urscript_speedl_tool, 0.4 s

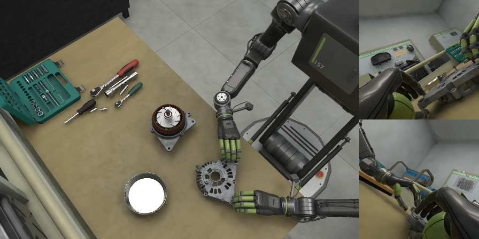R 192 1180 478, 8 61 -79, 6 -79 -61, 33, tips 16 22 125, 21 71 125, 4 71 125, -12 71 122, -27 73 109. L 195 1178 317, -81 58 8, 58 81 -5, 27, tips 15 -27 124, 20 -69 125, 4 -69 125, -12 -70 121, -27 -72 110. Camera 1968, -1 88 47, 100 1 0

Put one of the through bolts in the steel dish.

speedl(in_tool([-0.005, 0.028, -0.078, 0.48, -0.10, 0.09]), a=5) # right
rq_move(168) # right
set_thumb([0.000, 0.000, 0.000]) # right
set_index([0.000, 0.000, 0.000]) # right
set_middle([0.000, 0.000, 0.000]) # right
set_ring([0.000, 0.000, 0.000]) # right
set_little([0.000, 0.000, 0.000]) # right
speedl(in_tool([-0.004, 0.015, -0.098, 0.00, 0.00, 0.00]), a=5) # left
rq_move(178) # left
set_thumb([0.001, 0.003, 0.000]) # left
set_index([0.000, 0.000, 0.000]) # left
set_middle([0.000, 0.000, 0.000]) # left
set_ring([0.000, 0.000, 0.000]) # left
set_little([0.000, 0.000, 0.000]) # left
